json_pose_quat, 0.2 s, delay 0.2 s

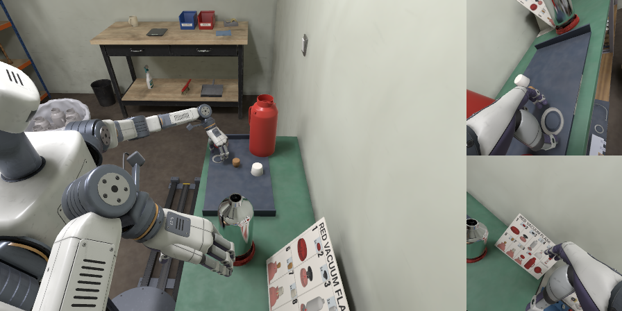R 406 -171 1252, 0 0 -100, 100 0 0, 96, tips 15 -12 123, 21 106 124, 4 106 125, -13 107 122, -28 104 102. L 433 595 843, 0 -1 -100, -68 73 0, 63, tips 15 -8 125, 24 -86 126, 7 -86 126, -10 -40 66, -21 -39 59. Base. Camera 469 -429 1716, 3 76 -65, 100 -5 -2
{"right": {"position": [0.406, -0.171, 1.252], "rotation": [0.000, -0.707, -0.707, 0.000], "gripper": 0.096, "thumb": [0.015, -0.012, 0.123], "index": [0.021, 0.106, 0.124], "middle": [0.004, 0.106, 0.125], "ring": [-0.013, 0.107, 0.122], "little": [-0.028, 0.104, 0.102]}, "left": {"position": [0.433, 0.595, 0.843], "rotation": [0.001, 0.367, -0.930, 0.003], "gripper": 0.063, "thumb": [0.015, -0.008, 0.125], "index": [0.024, -0.086, 0.126], "middle": [0.007, -0.086, 0.126], "ring": [-0.010, -0.040, 0.066], "little": [-0.021, -0.039, 0.059]}, "base": [0.000, 0.000, 0.000]}

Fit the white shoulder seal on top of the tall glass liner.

{"left": {"position": [0.435, 0.595, 0.831], "rotation": [0.000, 0.367, -0.930, 0.007], "thumb": [0.015, -0.007, 0.125]}}
